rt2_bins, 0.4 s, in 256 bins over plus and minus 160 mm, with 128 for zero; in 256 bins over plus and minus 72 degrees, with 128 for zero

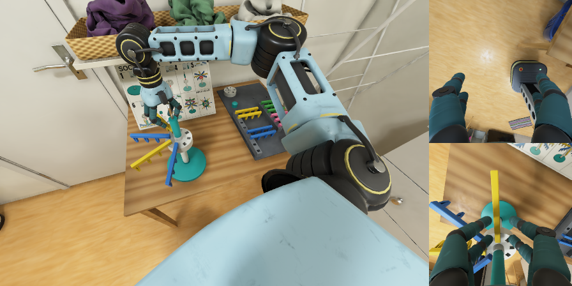R 493 -133 222, -2 -2 -100, 7 -100 1, 27, tips 19 -21 131, 19 22 131, -19 22 131, -19 -21 131. L 354 379 236, 0 0 -100, 0 -100 0, 112, tips 19 66 131, 19 -66 131, -19 -66 131, -19 66 131. Base. Head -38 54. Camera 111 -43 572, 46 -36 -81, -62 -79 0

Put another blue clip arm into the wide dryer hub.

0 102 67 121 130 127 86 191 128 128 128 128 128 128 128 128 128 128 128 128 128 128 128 128 128 128 0 128 128 128 128 128 128 128 128 128 128 128 128 128 128 128 128 128
